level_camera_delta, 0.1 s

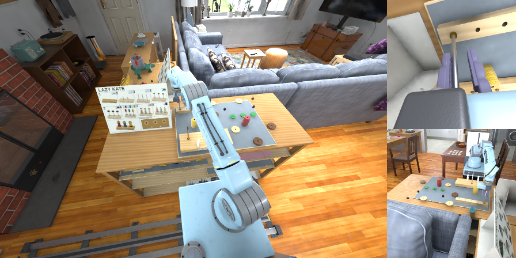R -106 597 721, 0 100 0, 99 0 14, 23. Base. Head -10 52. Camera 716, 0 79 62, 100 0 0

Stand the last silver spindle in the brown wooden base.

R500500500500499500477 B500500500
